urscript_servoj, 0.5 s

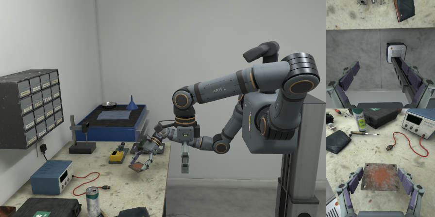R joints 21 9 85 47 -69 133, 650 -146 89, 55 56 -62, 71 -70 -1, 89. L joints 1 137 117 134 -71 19, 403 337 338, 0 0 -100, 0 -100 0, 106. Torso joints 792. Camera 407 1204 767, 7 -96 -26, -100 -7 -2
servoj([0.3654, 0.1624, 1.4836, 0.8127, -1.2102, 2.3128]) # right
rq_move(40) # right
servoj([0.0122, 2.3905, 2.0446, 2.3372, -1.2409, 0.3346]) # left
rq_move(0) # left
set_torso([0.792])

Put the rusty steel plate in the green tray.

servoj([0.3420, 0.4806, 1.4050, 1.0802, -1.0854, 2.3329]) # right
rq_move(63) # right
servoj([0.0147, 2.3878, 2.0470, 2.3334, -1.2426, 0.3374]) # left
